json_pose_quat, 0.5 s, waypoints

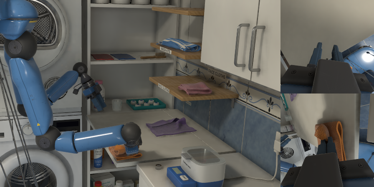R 507 -220 36, 25 74 -62, 2 -64 -77, 6. L 494 195 104, 46 -21 -87, -67 -73 -18, 30. Base. Camera -9 -1657 677, 35 90 -25, 94 -35 3
{"right": {"position": [0.507, -0.220, 0.036], "rotation": [0.420, -0.899, 0.046, -0.116], "gripper": 0.006}, "left": {"position": [0.494, 0.195, 0.104], "rotation": [0.010, 0.892, -0.370, 0.260], "gripper": 0.030}, "base": [0.000, 0.000, 0.000]}

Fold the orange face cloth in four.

{"right": {"rotation": [0.421, -0.899, 0.046, -0.115], "gripper": 0.022}}
